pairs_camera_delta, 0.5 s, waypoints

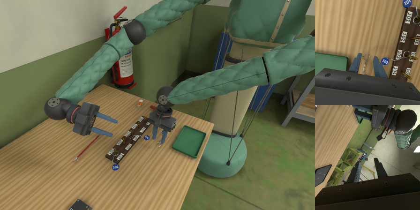R -163 80 596, 94 33 -7, 33 -94 4, 39. L 5 152 764, -16 89 43, -85 -35 40, 35. Camera 640, 2 -78 -62

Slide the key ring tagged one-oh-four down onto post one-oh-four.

R: position x=+0 y=+0 z=+0 | L: position x=-3 y=+27 z=+20 rotation rx=-0.3 ry=-0.1 rz=+0.2
